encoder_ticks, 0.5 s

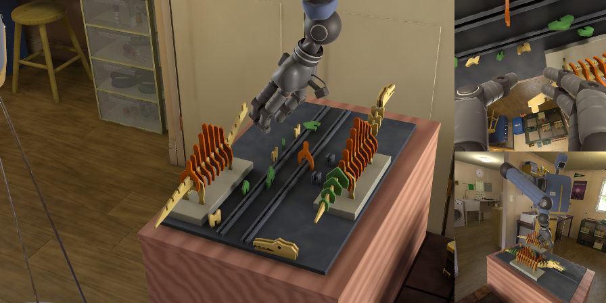R joints 100 37 -124 92 -59 32 -62, 728 -210 127, -34 27 -90, -86 -49 17, 39, tips 0 -32 177, 15 31 178, -15 30 178. Torso joints 839. Base. Camera 285 -1552 927, 20 82 -53, 96 -27 -5
3181,2465,635,3097,1373,2411,1342,39,0,-32,177,15,31,178,-15,30,178,839,0,0,2048

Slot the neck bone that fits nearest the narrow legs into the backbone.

3139,2437,618,3052,1392,2404,1283,39,0,-31,177,15,31,178,-15,30,178,839,0,0,2048
